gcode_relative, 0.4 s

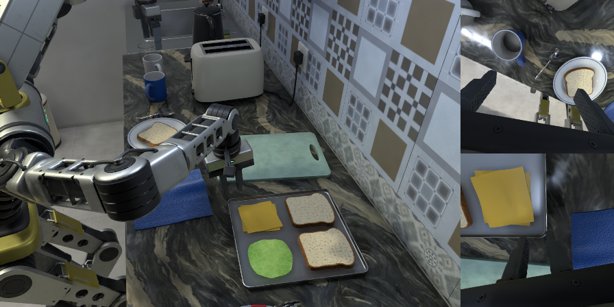R 469 -310 79, 11 -1 -99, -98 18 -11, 25. L 487 272 263, 0 0 -100, 0 -100 0, 110. Base. Camera 143 -919 718, 37 70 -61, 88 -48 -1

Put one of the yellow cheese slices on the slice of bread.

T1 G91 G1 X10.2 Y-34.5 Z-23.8 A0.2 B1.9 C-2.8 S24.6
